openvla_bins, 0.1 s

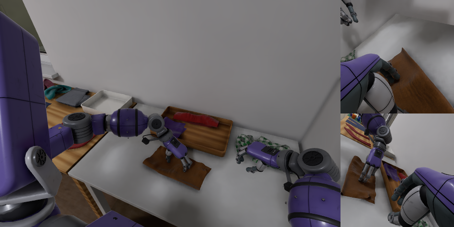R 265 180 628, -15 60 78, -57 -70 43, 23, tips 15 28 124, 24 66 125, 6 65 125, -10 40 66. L 30 227 796, 4 79 61, -86 -28 42, 70, tips 15 -4 125, 24 -89 126, 6 -89 125, -10 -41 66. Base. Camera 1468, -3 -79 -61

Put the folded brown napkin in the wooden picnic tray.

128 128 128 128 128 128 60 128 128 128 128 128 128 128 128 128 128 128 128 128 129 128 128 128 128 187 128 128 128 128 128 128 128 128 128 128 128 128 128 128 128
